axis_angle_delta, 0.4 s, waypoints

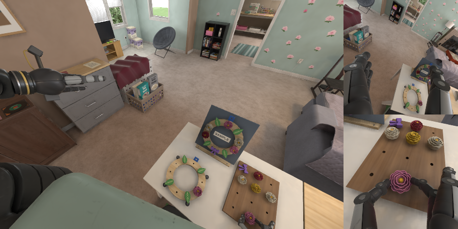R 288 -341 39, 76 -4 -65, 5 -99 11, 41, tips 0 -30 144, 23 93 137, 0 28 146, -23 92 138. L 395 447 617, 88 -21 -42, -6 -94 34, 126, tips 0 76 145, 23 -74 147, 0 -74 147, -23 -74 147. Base. Camera 126 27 860, 64 23 -73, 34 -94 0

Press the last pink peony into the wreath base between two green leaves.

right position: 0.2 0.2 3.9; rotation: -0.99 0.10 -0.11 0.1; gripper: 2.7; thumb: 0.0 3.2 -1.4; index: 0.0 -0.8 0.5; middle: 0.0 -4.7 -2.5; ring: 0.0 -1.2 0.6
left position: 0.0 0.0 0.0
base: 0.0 0.0 0.0
